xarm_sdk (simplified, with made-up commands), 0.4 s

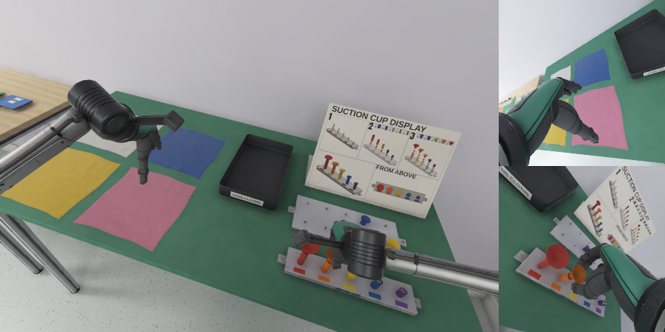R 467 -260 101, -3 -17 -98, 95 -32 3, 37, tips 15 20 125, 23 72 126, 6 71 126, -10 40 65, -22 39 58. L 623 192 228, 0 0 -100, -100 -1 0, 96, tips 15 12 123, 21 -106 124, 4 -106 125, -13 -107 122, -28 -104 102. Base. Camera 191 21 619, 74 -11 -67, -4 -99 11
right.set_servo_cartesian([466.5, -260.2, 100.6, 178.3, 9.9, 71.1])
right.set_gripper_position(323)
right.move_thumb(15.5, 20.3, 124.8)
right.move_index(23.3, 72.2, 125.8)
right.move_middle(5.9, 71.4, 125.8)
right.move_ring(-10.3, 40.1, 65.1)
right.move_little(-21.6, 39.2, 58.3)
left.set_servo_cartesian([622.6, 191.8, 228.2, -179.8, -0.1, -89.5])
left.set_gripper_position(850)
left.move_thumb(15.1, 12.0, 123.1)
left.move_index(21.1, -105.7, 124.2)
left.move_middle(4.0, -106.2, 125.3)
left.move_ring(-12.5, -106.9, 121.6)
left.move_little(-28.1, -104.5, 102.2)
base.move(0.0, 0.0, 0.0)

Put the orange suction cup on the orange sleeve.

right.set_servo_cartesian([465.9, -260.3, 97.7, 178.3, 9.9, 71.1])
right.set_gripper_position(299)
right.move_thumb(16.1, 22.7, 124.4)
right.move_index(23.1, 71.4, 125.7)
right.move_middle(6.0, 70.7, 125.6)
right.move_ring(-10.4, 40.1, 65.3)
right.move_little(-21.2, 39.2, 58.3)
